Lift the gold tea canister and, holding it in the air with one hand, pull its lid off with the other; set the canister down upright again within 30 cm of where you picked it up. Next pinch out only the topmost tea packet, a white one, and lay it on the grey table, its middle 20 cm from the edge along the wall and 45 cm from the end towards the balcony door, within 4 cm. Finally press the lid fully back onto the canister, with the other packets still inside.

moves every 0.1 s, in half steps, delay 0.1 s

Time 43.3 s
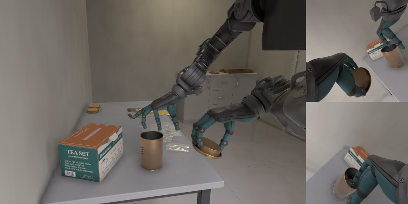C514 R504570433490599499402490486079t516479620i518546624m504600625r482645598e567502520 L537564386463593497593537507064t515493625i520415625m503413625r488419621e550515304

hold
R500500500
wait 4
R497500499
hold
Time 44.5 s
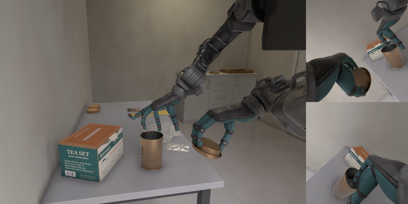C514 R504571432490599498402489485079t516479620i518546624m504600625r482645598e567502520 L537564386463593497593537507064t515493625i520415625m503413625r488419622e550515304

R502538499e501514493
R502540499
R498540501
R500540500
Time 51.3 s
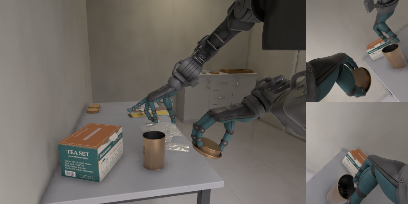C514 R499563434489599499402489485054t516479620i518544623m504552623r483644599e565498521 L537564386463593497593537507064t515493625i521415625m504413625r488419622e550515304

R432502577499510507500
R426504582499512507500
R426504582499512507500
R424502583499512507500 Lt504446482r500508499
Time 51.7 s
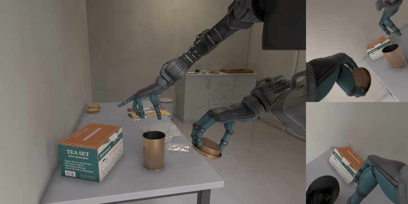C514 R486564449485599499401485492054t516479620i518544623m504552623r483644599e565490525 L537564386463593497593537507064t515493625i521415625m504413625r488419622e550515304

R425502585501512506500
R425502585502512508500
R424504583502512508500 L498500501
R426506582499512507500e488504495 L490496512499506498500
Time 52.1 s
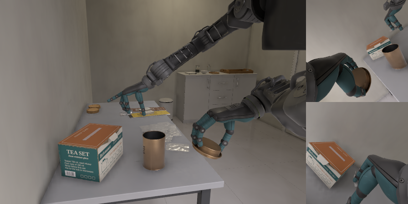C514 R469564467480598501402480501054t516479620i518544623m504552623r483644599e564487525 L537564386463593497593537507064t515493624i521415625m504413625r487419622e550515304

R426512582498512505500 L481494524497512495500
R428530579500510500500 L470490534496520493500
R437554569500508496500 L467490540495524491500
R449578554499506489500 L465488541497526490500
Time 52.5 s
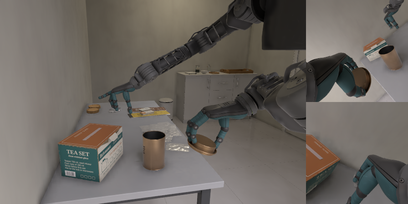C514 R453568484478598502403478509054t516479620i518544623m504552623r483644599e561490523 L533563391466594498594534499064t515493624i521415625m504413625r487419622e547512305

R459592542499504485500 L464488544497526490500e472470508
R468598530499502485500 L463490542497524490500e472468510
R475592525499500485500 L463490542494524489500
R485574519500500487500 L466488543494526489500
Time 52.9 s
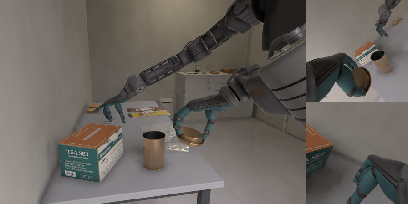C514 R444586494488599501402488512054t516479620i518544623m504552623r483644599e553501515 L526561400473596500594527481064t515493624i521415625m504413625r487419622e542506306

R490554512500500491500 L466490543497526490500
R497542506 L464490544497526490500
R499536503 L464488544497526490500e478466518
R499530503 L464488544497526490500
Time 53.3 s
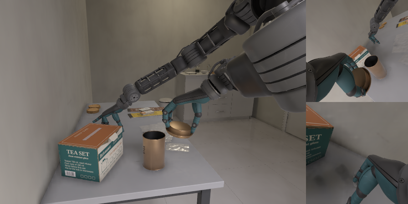C514 R442599496495600501401495512054t516479620i518544623m504552623r483644599e546507507 L518559409481598501591518462064t515493624i521415625m504413625r487419622e538501309

R498524501 L464488544497524490500
L464490544496524488500
L463492546497526490500
R501500502 L460498548495524491500
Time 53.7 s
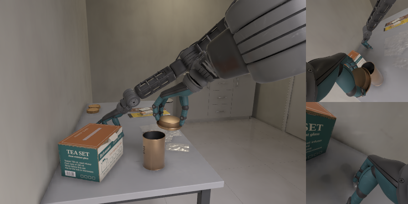C514 R442604496495600501401495512054t516479620i518544623m504552623r483644599e545509504 L511557418489599500584509446064t515493624i521415625m504413625r487419622e533494314

L459510551496522493500e486480546
L461532550499514494500
L466550543501506497500e509530547
L477546530e520548533
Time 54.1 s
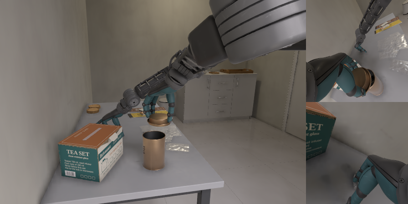C514 R442604497494600501401494512054t516479620i518544623m504552623r483644599e545509504 L503560429495600499575503433064t515493624i521415625m504413625r487419622e531491324

L484532517e521546518
L492516506e514528509
Le505512502
L500500500
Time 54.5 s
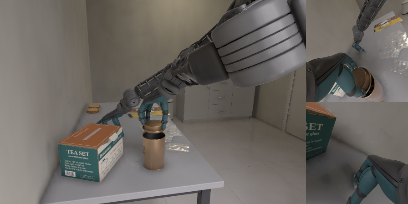C514 R442604497495600501401494512054t516479620i518544623m504552623r483644599e545509504 L499567433495600499574503433064t515493624i521415625m504413625r487419622e534499329

hold
Lt504446483m500519495r502508499
hold
Rm500514502
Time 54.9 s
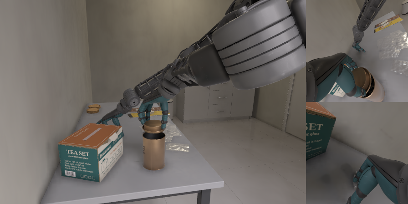C514 R442604497495600501401494512054t516479620i518544623m504552623r483644599e545509504 L499567433495600499574503433064t515493624i521415625m504414625r487419622e534500329

Rm500513502
Rm500514502
Rm500515501
Rm500515501
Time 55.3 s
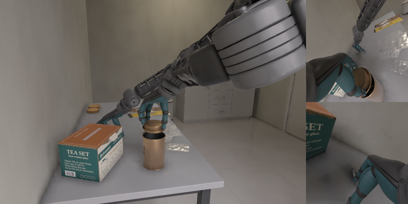C514 R442604497495600501401494512061t516479620i518545624m504564624r483644599e545509504 L499567433495600499574503433064t516493624i520415625m503414625r487419622e534500329

Rm500513500
hold
hold
hold
